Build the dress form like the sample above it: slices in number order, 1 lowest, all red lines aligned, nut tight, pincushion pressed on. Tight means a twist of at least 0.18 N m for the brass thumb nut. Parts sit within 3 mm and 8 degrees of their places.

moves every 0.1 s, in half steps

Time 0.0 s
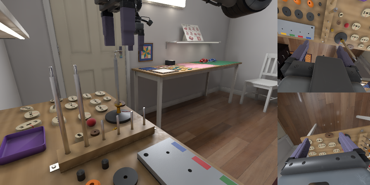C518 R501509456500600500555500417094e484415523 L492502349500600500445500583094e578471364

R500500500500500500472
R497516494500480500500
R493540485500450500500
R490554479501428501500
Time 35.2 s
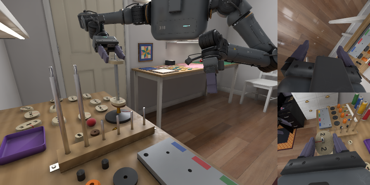C518 R483516393547554430417500444057e422462510 L580549392502593465449471419094e663521426

R500564500
R500576500
R500586500
R500590500
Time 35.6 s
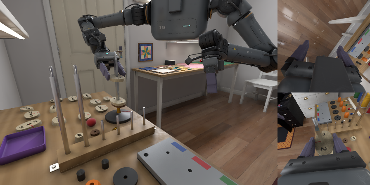C518 R483534393547554430417500444057e423468507 L580549392502593465449471419094e663521426

R500588500
R499576501e507526479
R499562501
R497546500
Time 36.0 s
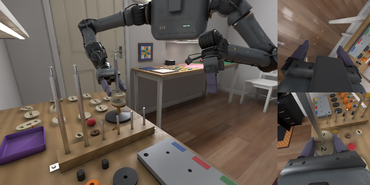C518 R483550393547554430417500444057e424475503 L580549392502593464449471419094e663521426

R500534500
R500520500
R500510500500500500515
hold
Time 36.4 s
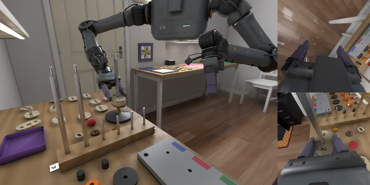C518 R483554393547554430417500444057e425477502 L580549392502593465449471419094e663521426

R500502500
hold
hold
hold
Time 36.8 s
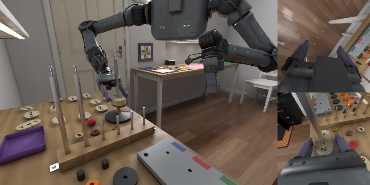C518 R483554393547554430417500444072e425478502 L580549392502593465449471419094e663521426

hold
hold
R480492531
R458488560
R436490563501506501500
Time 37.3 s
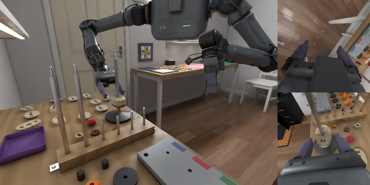C518 R477552401547554430417500445072e424475509 L580549392502593465449471419094e663521426

R425494542503514500500
R415502501504524501500
R405510468504534501500
R401514456504540501500
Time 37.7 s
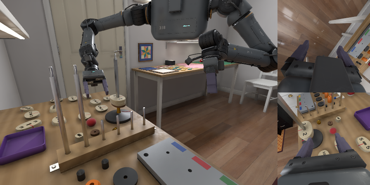C518 R460553401534556425409501460072e423472517 L580549392502593465449471419094e663521426

R399516457506540503500
R399516457506540503500e500504472
R401514458506540503500
R401514458507540501500
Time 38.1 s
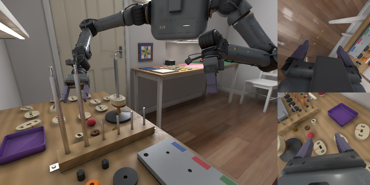C518 R435556391506561421400500493072e424473511 L580549392502593464449471419094e663521426

R401514458506540500500
R399514460506540500500
R401514461507538501500
R401514461506538500500
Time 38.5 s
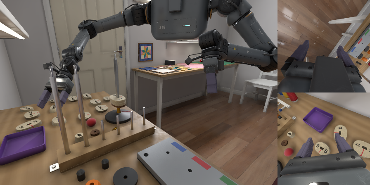C518 R412560382483564425403500522072e425477502 L580549392502593464449471419094e663521426

R403514461506538500500
R415514467506536500500
R430510474504530499500
R462506488503516500500
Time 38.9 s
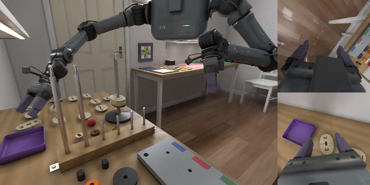C518 R395562376467567434411500545072e428480490 L580549391502593464449471419094e663521426

hold
hold
R500500500500500500500
hold
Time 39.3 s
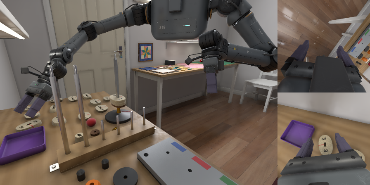C518 R395562376466567434411500546072e428481488 L580549392502593465449471419094e663521426

R500504500
R500528500
R500554500500502500500
R503554500
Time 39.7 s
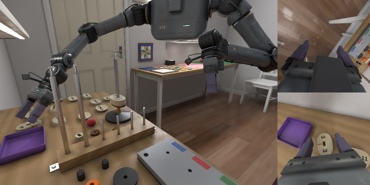C518 R395570375466567434411500546072e430484486 L580549392502593465449471419094e663521426

R501542501500500500495
R500524500500500500500
R499512501
R499504499500500500495
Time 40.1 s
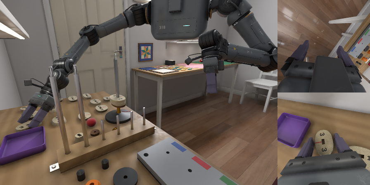C518 R395574376465567434411500547065e432487484 L580549392502593465449471419094e663521426

R500504500500500500495
hold
R501504499500500500495
hold
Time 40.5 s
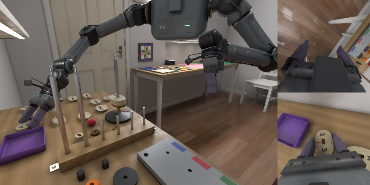C518 R395574376465567434412500547058e432487485 L580549392502593465449471419094e663521426

R501504499501500499495
hold
hold
hold
R504466501500498500500e486474511
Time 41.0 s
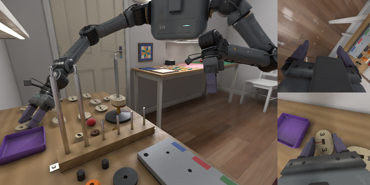C518 R394574375465567434412500547057e432487484 L580549392502593465449471419094e663521426

R511430503500496500500
R528416511500488500500
R555422521500478500500
R575432526500472500500
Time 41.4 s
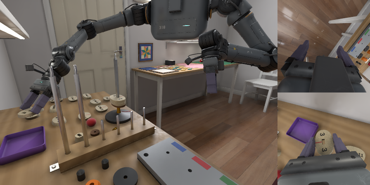C518 R401558378471567431408500539057e426477494 L580549392502593465449471419094e663521426

R584438529500468500500
R584438529500466497500
R582438530500466497500
R584440532500468500500
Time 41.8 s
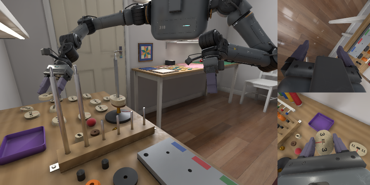C518 R417546384486567427402500518057e423470506 L580549392502593465449471419094e663521426

R585440530500468500500
R585438530500466500500
R584438532500466500500
R584440532501466499500
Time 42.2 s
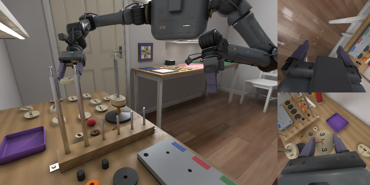C518 R436533391504567426400499494057e422464515 L580549392502593465449471419094e663521426

R587440532501466499500
R585438533500468500500
R582438533500468500500
R582440533501466499500
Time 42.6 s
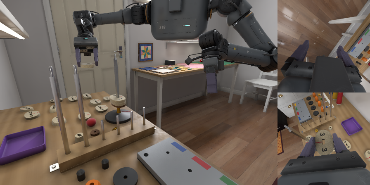C518 R457518399524567430406499467057e422460520 L580549392502593465449471419094e663521426

R581440532501468499500
R571450528500472500500
R555460524500478500500
R535474515500486497500e500486500 Le500502500
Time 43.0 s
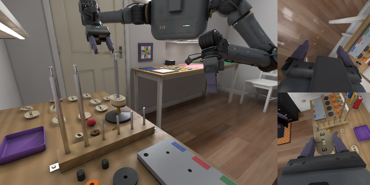C518 R472506405538567436414499448057e422457521 L580549392502593465449471419094e663521426

R517488505
R507494501500496500500
hold
hold
